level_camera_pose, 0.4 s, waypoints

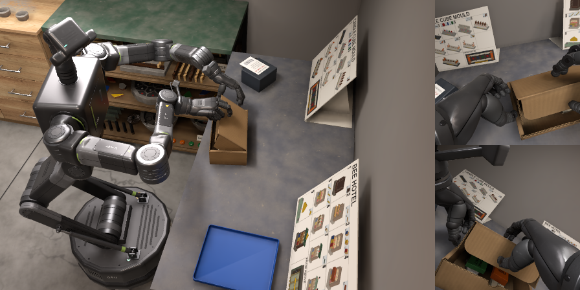R -4 1109 1129, 56 82 11, 83 -56 -5, 45, tips 15 16 125, 23 76 125, 6 76 125, -10 40 66, -21 39 60. L 32 1160 1238, 4 90 -44, -100 3 -3, 43, tips 15 -18 124, 21 -76 126, 4 -76 125, -12 -77 122, -28 -79 109. Base. Camera 1250, -1 75 66, 100 2 0
R499777532556582511583444495045t500500500i500500500m500500500r500500500l500500500 L508790559504590456400503497043t500500500i500500500m500500500r500500500l500500500 B500500500

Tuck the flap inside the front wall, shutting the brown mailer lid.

R499780532556582510583445496041t500504500i500499500m501499500r500500499 L508793559504590457400503497048t493505500
